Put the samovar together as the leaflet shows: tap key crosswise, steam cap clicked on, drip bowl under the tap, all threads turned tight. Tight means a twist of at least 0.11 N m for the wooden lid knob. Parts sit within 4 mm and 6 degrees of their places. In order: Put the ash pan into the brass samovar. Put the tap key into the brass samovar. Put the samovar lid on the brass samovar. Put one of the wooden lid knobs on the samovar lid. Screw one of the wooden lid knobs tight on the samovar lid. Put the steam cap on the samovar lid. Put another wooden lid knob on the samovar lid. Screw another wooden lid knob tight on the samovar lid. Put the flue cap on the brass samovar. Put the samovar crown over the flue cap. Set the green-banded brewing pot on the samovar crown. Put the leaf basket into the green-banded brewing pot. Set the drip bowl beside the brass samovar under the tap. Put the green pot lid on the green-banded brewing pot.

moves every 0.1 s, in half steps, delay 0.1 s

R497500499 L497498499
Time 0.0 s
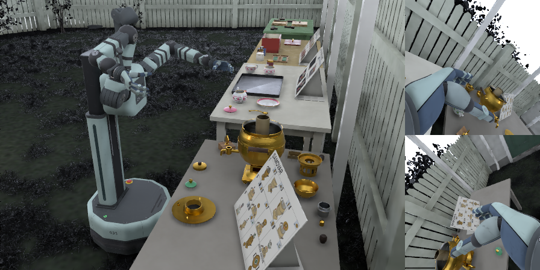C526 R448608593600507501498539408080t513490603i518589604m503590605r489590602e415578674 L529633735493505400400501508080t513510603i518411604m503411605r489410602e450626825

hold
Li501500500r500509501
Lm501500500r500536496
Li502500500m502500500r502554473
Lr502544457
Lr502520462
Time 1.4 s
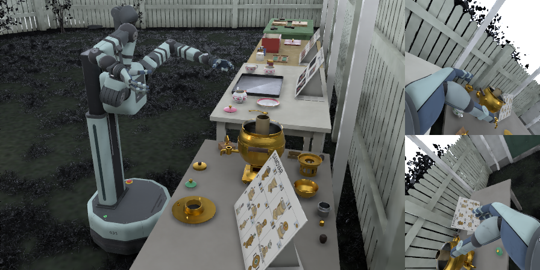C526 R448604594600507501498539408080t513490603i518589604m503590605r489590602e415575674 L529630735493505400400501508080t513511603i520411604m505411605r491466556e450623825

R498446497e500458504 L497444499e499452498
R496452498e501460502 L497450499e501454497
R497458499e503460501 L496456498e502458499
R497460499e502458499 L498458497e502458499
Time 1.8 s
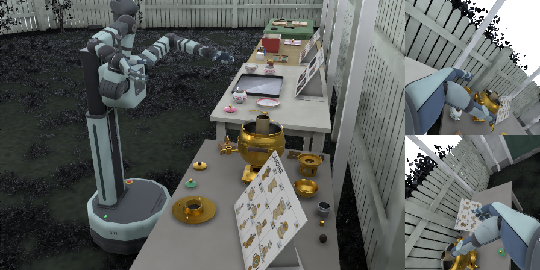C526 R448593593600507501498539408080t513490603i518589604m503590605r489590602e415564675 L529618735493505400400501508080t513511603i520411604m505411605r491466556e449611825

R497460499e502458499 L499458498e502458499
R496460498e502458499 L497458499e502458499
R496460498e502458499 L497458499e502458499
R496458498e502458499 L496456498e502458499
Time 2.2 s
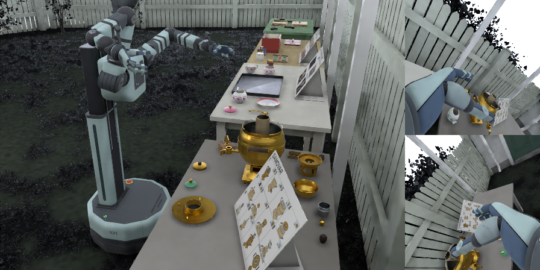C526 R448585594600507501498539408080t513490603i518589604m503590605r489590602e415557675 L529610735493505400400501508080t513511603i520411604m505411605r491466556e450604825

R497456499e502458499 L496456498e502458499
R499456498e503458501 L497456499e502456499
R499460498e502458499 L497458499e502458499
R496468498e502458496 L497464499e502460499
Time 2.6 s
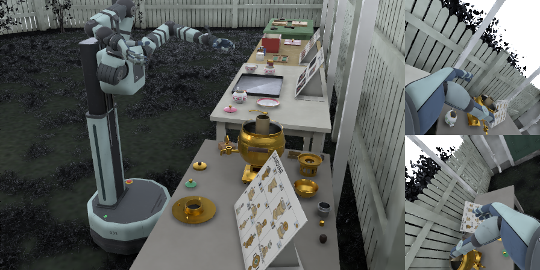C526 R448574593600507501498539408080t513490603i518589604m503590605r489590602e415545675 L529600735493505400400501508080t513511603i520411604m505411605r491466556e450592825

R496480498e503466493 L497478499e504470500
hold
hold
hold
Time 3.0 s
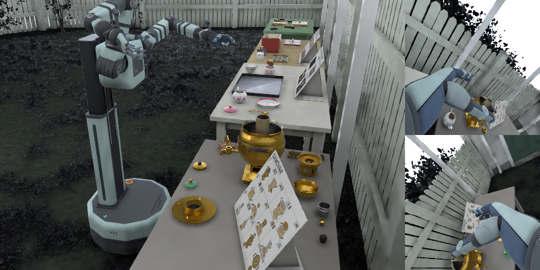C526 R448571593600507501498539408080t513490603i518589604m503590605r489590602e415540674 L529596735493505400400501508080t513511603i520411604m505411605r491466556e450588825

hold
L496496498
B501499499
B506495496
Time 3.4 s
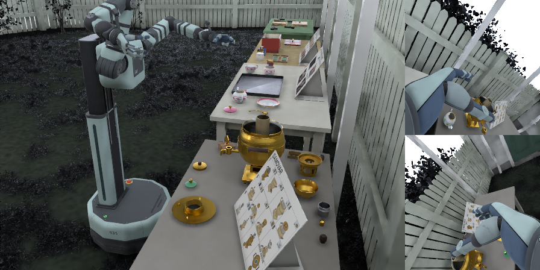C526 R448571593600507501498539408080t513490603i518589604m503590605r489590602e415541674 L529596735493505400400501508080t513511603i520411604m505411605r491466556e450589825

B515489490
B526481484
B534474479
B541468474
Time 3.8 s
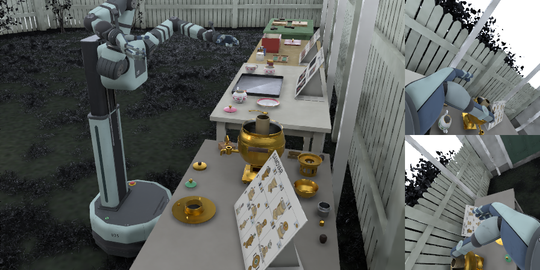C526 R449570585600506498495539408080t513490603i518589604m503590605r489590602e419541667 L535596723489505401401502511080t513511603i520411604m505411605r491466556e458588818

B546464470
B550462468
B551461468
B550461468
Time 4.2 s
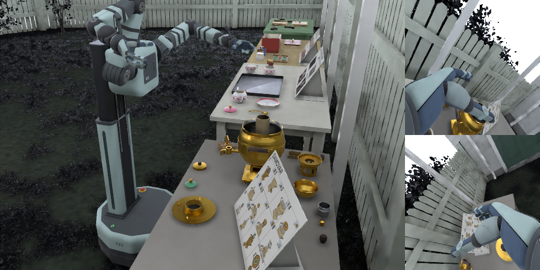C526 R456571555599507487486539409080t513490603i518589604m503590605r489590602e434541640 L555596684479505402402501521080t513511603i520411604m505411605r491466556e489588785

B548462469
R493498500 B544466471
B539470475
B531476480
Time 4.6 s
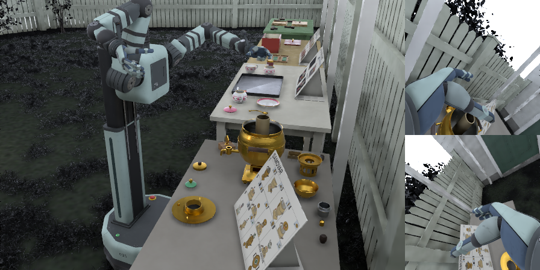C526 R457571533598507480479539411080t513490603i518589604m503590605r489590602e441541622 L566596654471505404404501529080t513511603i520411604m505411605r491466556e506589763

B523483486
B513491491
B506496496
B507497496
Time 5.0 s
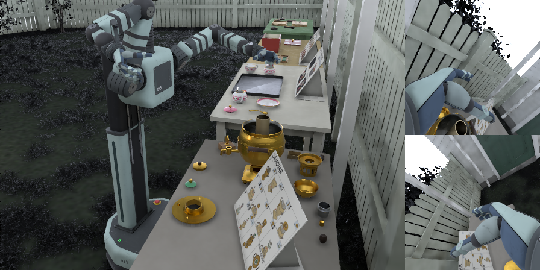C526 R457571522597507476475539412080t513490603i518589604m503590605r489590602e445541610 L571596638467505406405501533080t513511603i520411604m505411605r491466556e517589748

B516494492
B527489486
B536484481
B544481476
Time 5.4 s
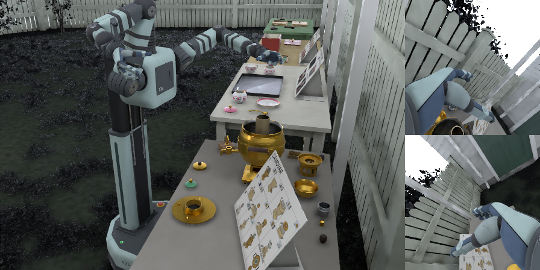C526 R458570518596506473473539412080t513490603i518589604m503590605r489590602e449541604 L575596630465505406406502535080t513511603i520411604m505411605r491466556e524588740

B549479473
B553477471
B555476471
B555475470
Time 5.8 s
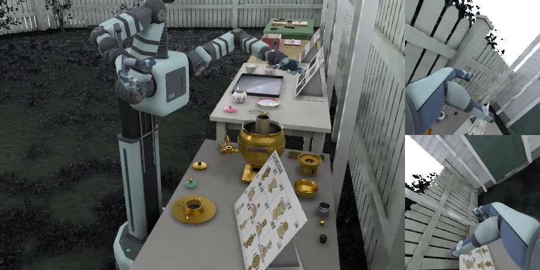C526 R463571496593507465465539415080t513490603i518589604m503590605r489590602e459541586 L589596598457505410410501543080t513511603i520411604m505411605r491466556e545588715

B554476471
B551478472
B545480475
B538483479
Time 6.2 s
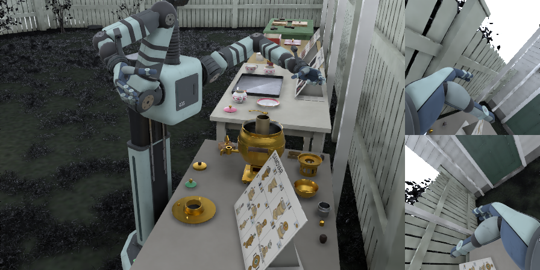C526 R465571473590507457458539418080t513490603i518589604m503590605r489590602e469541564 L599596565449505414414501551080t513511603i520411604m505411605r491466556e566589685

B531487484
B522491488
B511495494
hold
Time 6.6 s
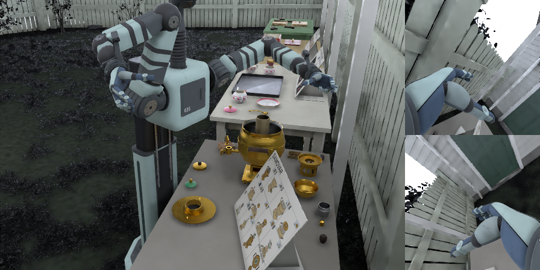C526 R464571462588507453454539420080t513490603i518589604m503590605r489590602e473541551 L603596547446505416416501554080t513511603i520411604m505411605r491466556e576589667

hold
hold
hold
hold
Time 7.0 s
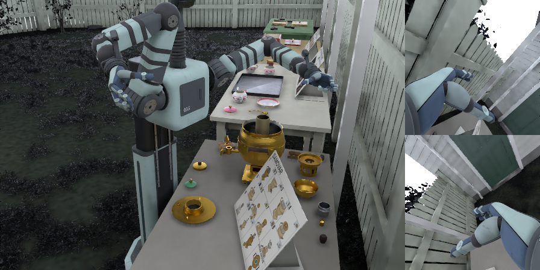C526 R464570463588507453455539420080t513490603i518589604m503590605r489590602e474541550 L602596549446505416416502554080t513511603i520411604m505411605r491466556e577589665

hold
hold
hold
hold
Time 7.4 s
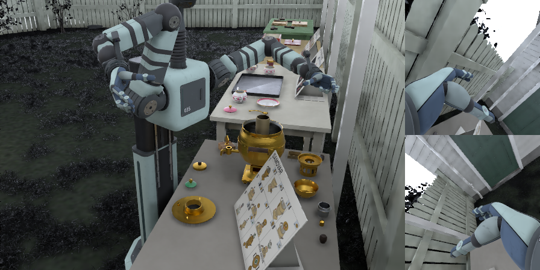C526 R465571462588507453454539420080t513490603i518589604m503590605r489590602e474541549 L603596548446505416416501554080t513511603i520411604m505411605r491466556e577589665

hold
L507512512506494501500t500497501i500506501m500503500
L518528524512488504500t500495501i500508501m500505500
L528542541519484507500m500505500
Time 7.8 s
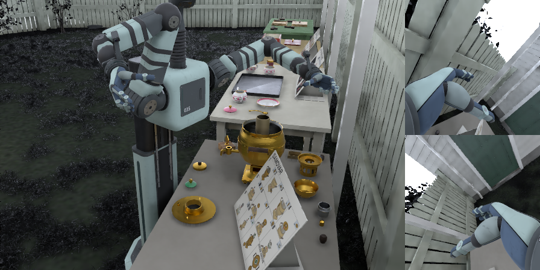C526 R465571462588507453454539420080t513490603i518589604m503590605r489590602e474541549 L605599550449508414414498551080t513508604i520417605m505413605r491466556e576590668

L534552552522480510500t500496501m500505500
L537556555525478510500t500496501i500501500m500502500
L537558552525476510500t500484502i500507501m500507500r500500498e486528527
L539558551525476510500t500498500i500501500m500502500r501500500e492540521
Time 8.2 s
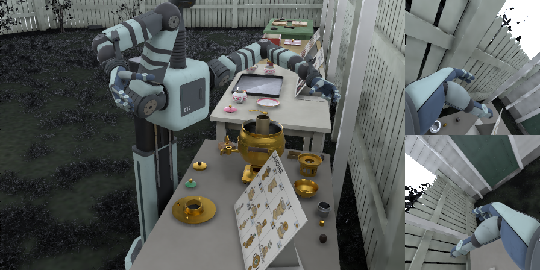C526 R464571463588507453455539420080t513490603i518589604m503590605r489590602e474541550 L613610560461518410408485537072t513503605i520420605m505417605r491466556e573593673

L539558551525478510500t500494500i500503500m500504500r500500499e495536515
L538558554525478510500t500506498i500496499m500499500r500500501
L538556554527476509500t500504499
L537554552527476509500i500497500
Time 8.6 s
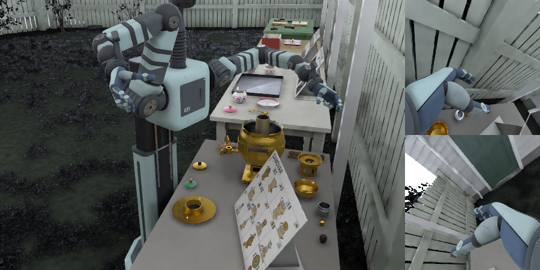C526 R465571463588507453454539420080t513490603i518589604m503590605r489590602e474541549 L623624571475533409405473517065t513499605i520421605m505421605r492466555e571601678

L539556551525478510500e503504498
L539558551525478510500e506500494
L539558551525476510500e507486489
L539554551526476507500
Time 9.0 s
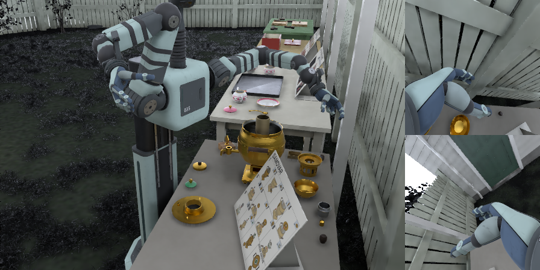C526 R464571463588507453454539420080t513490603i518589604m503590605r489590602e474541549 L632637583487548413407464494070t513502605i520419605m505420605r492466556e572602678

L536556551527476509500
L527556551525478510500
L518556555525478510500
L508556559525476510500
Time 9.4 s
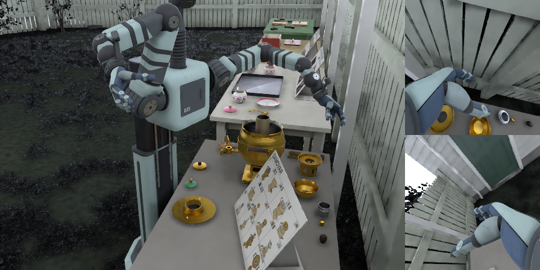C526 R464571463588507453454539420080t513490603i518589604m503590605r489590602e474541549 L641650594497563422413461471070t513502605i520419605m505420605r492466556e573598674

L499556562525476510500
L486556565525476510500
L476556564525478510500
L473558566525478510500
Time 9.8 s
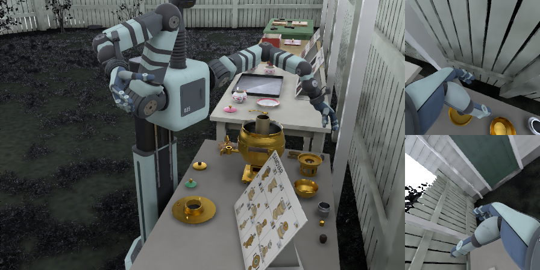C526 R464571463588507453454539420080t513490603i518589604m503590605r489590602e474541550 L640663609504576436423462449070t513502605i520419605m505420605r492466556e574597673

L473558566527478509500
L472558565527476509500
L475556565525476510500
L475556565525478510500
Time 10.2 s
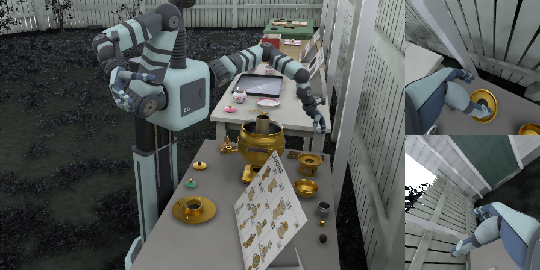C526 R464571463588507453454539420080t513490603i518589604m503590605r489590602e474541550 L635677623508588453436468430070t513502605i520419606m505420605r492466556e575597672

L473556566525478510500
L473556566525476510500
L474558568525476510500
L476558567525478510500
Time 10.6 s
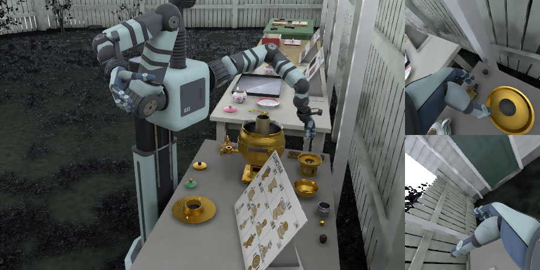C526 R464571463588507453454539420080t513490603i518589604m503590605r489590602e474541549 L631690639507595471452478415070t513502605i520419606m505420605r492466556e579596666

L475556565524478509500
L475556565524476509500
L476556564525478510500
L479546553521482508500
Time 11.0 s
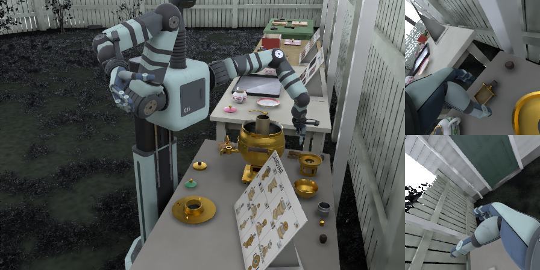C526 R464571463588507453454539420080t513490603i518589604m503590605r489590602e474541550 L626704654503599490468491405070t513502605i520419606m505420605r492466556e584600657

L484534538515486505500
L489516521508492502500
L495504508
hold
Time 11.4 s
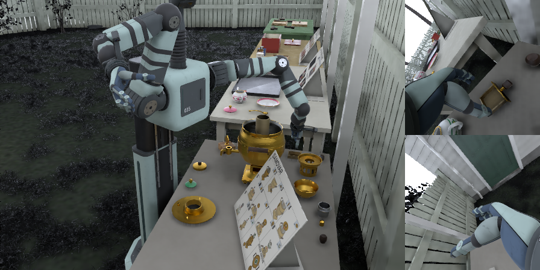C526 R465571463588507453454539420080t513490603i518589604m503590605r489590602e474541550 L623710661500600500477500403070t513502605i520419606m505420605r492466556e587606650

hold
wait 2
L497496499
hold
L496496500
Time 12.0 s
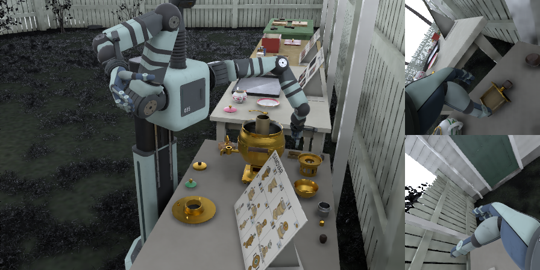C526 R464571463588507453454539420080t513490603i518589604m503590605r489590602e474541550 L623710661500600500477500403070t513502605i520419606m505420605r492466556e587606650

hold
hold
hold
L499510498
L501524497
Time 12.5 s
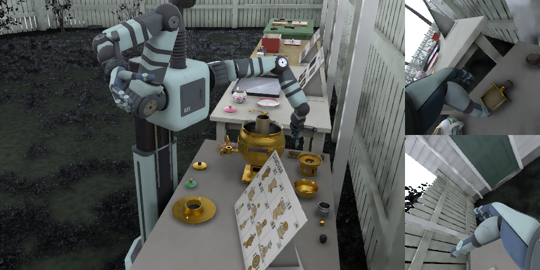C526 R464571463588507453454539420080t513490603i518589604m503590605r489590602e474541550 L623710661500600500477500403070t513502605i520419606m505420605r492466556e587606650

L502538496
L502546496
L501546497500502500500
L500540496
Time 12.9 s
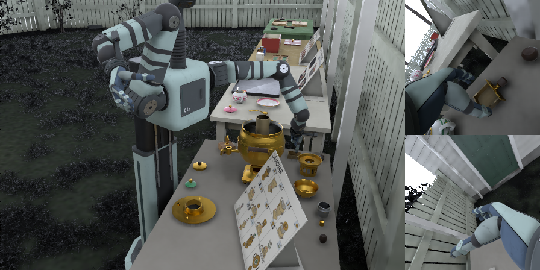C526 R464571463588507453454539420080t513490603i518589604m503590605r489590602e474541550 L624718660500600500477500403070t513502605i520419606m505420605r492466556e588612645

L499530498
L497520499
L498514501
L497510499
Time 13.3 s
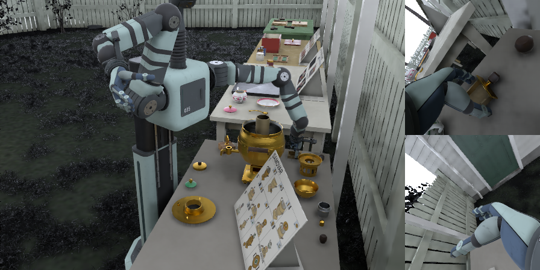C526 R464571463588507453454539420080t513490603i518589604m503590605r489590602e474541550 L624725660500600500476500403070t513502605i520419606m505420605r492466556e589618642

L497504499
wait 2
Lt500499500i500501500m500502500
Lt500495500i500504500m500505500
Li500504500
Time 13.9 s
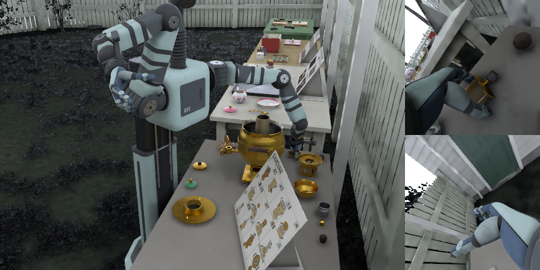C526 R464571463588507453454539420080t513490603i518589604m503590605r489590602e474541550 L624727660500600499476499403068t513501605i520420606m505421605r492466556e589620641

Lt500496500i500504500m500505500
Lt500496500i500504500m500505500
Lt500496500i500504500m500505500
Lt500496500i500504500m500505500
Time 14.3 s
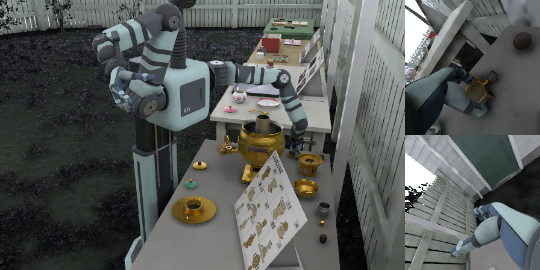C526 R464571463588507453454539420080t513490603i518589604m503590605r489590602e474541550 L624727660500600499476499403058t513496605i520425605m505426605r492466556e589620641

Lt500496500i500504500m500505500
Lt500496500i500504500m500505500
Lt500496500i500504500m500505500
Lt500501500i500505500m500499500
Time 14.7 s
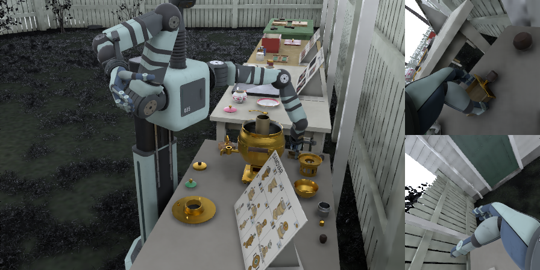C526 R464571463588507453454539420080t513490603i518589604m503590605r489590602e474541550 L624727660500600499476499403049t513492605i520430605m505432605r492466556e589620641

Li500505500m500499500
Lt500499500i500500499m500501500
Lt501484498i500505499m500508498r500500499
Lt502470494i499511498m500514496r500500497
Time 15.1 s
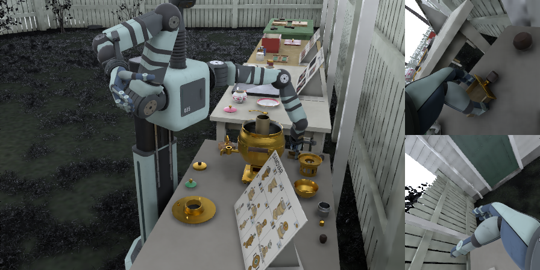C526 R464571463588507453454539420080t513490603i518589604m503590605r489590602e474541550 L624727660500600499476499403048t513493605i520433605m505432606r492466556e589620641

Lt503463490i499517497m500518494
hold
L498490501t502464489i498519496m499520494r500500498
L498482501r500500498
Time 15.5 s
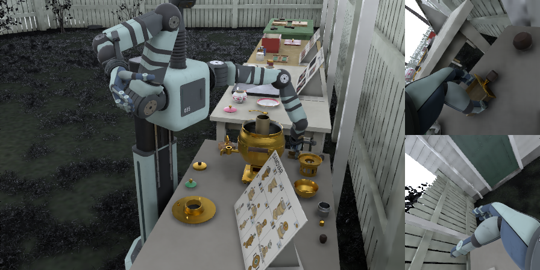C526 R464571463588507453454539420080t513490603i518589604m503590605r489590602e474541550 L624727660500600499476499403044t513490604i520433605m506433605r492466553e589620641

L499474498r500500498
L497472499
L498474501r500500498
L498478501
